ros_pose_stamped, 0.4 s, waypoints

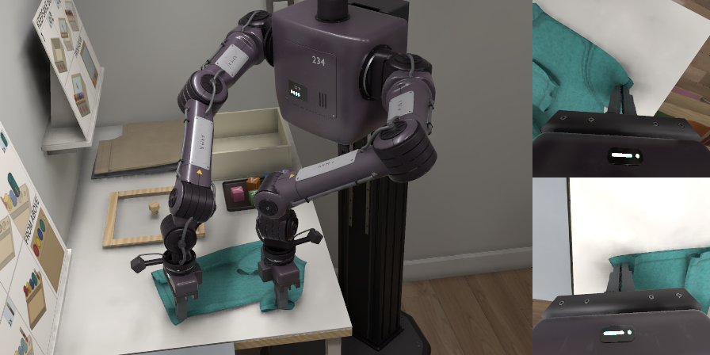R 596 36 15, 8 -3 -100, -39 -92 0, 2. L 423 172 15, 0 0 -100, 40 92 0, 3. Base. Camera 1280 1072 1096, -58 -63 -52, -71 70 -5
right_pose: {position: {x: 0.5964, y: 0.0364, z: 0.0150}, orientation: {x: 0.979, y: -0.201, z: 0.042, w: 0.008}}
right_gripper: {position: 0.0023}
left_pose: {position: {x: 0.4230, y: 0.1720, z: 0.0149}, orientation: {x: 0.202, y: 0.979, z: -0.002, w: 0.003}}
left_gripper: {position: 0.0033}
base: {forward: 0.0000, left: 0.0000, turn_left: 0.000}

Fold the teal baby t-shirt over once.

right_pose: {position: {x: 0.5961, y: 0.0343, z: 0.0177}, orientation: {x: 0.979, y: -0.201, z: 0.042, w: 0.008}}
right_gripper: {position: 0.0045}
left_pose: {position: {x: 0.4220, y: 0.1700, z: 0.0237}, orientation: {x: 0.202, y: 0.979, z: -0.003, w: 0.001}}
left_gripper: {position: 0.0005}
base: {forward: 0.0000, left: 0.0001, turn_left: 0.000}
